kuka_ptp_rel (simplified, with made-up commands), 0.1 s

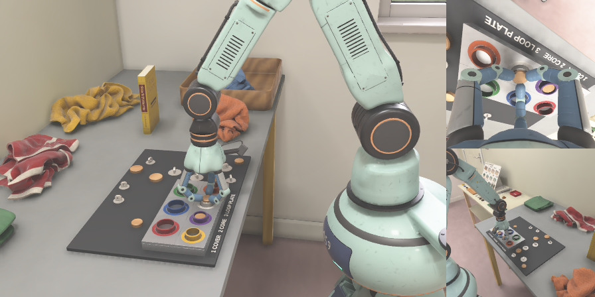R joints 15 14 127 4 31 -84, 346 -98 44, 0 0 -100, 41 91 0, 20, tips 0 -20 132, 15 9 132, -15 8 132. Torso joints 279. Base. Camera 484 840 633, -17 -88 -44, -98 20 -3

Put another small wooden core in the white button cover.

GRIP(5.4)
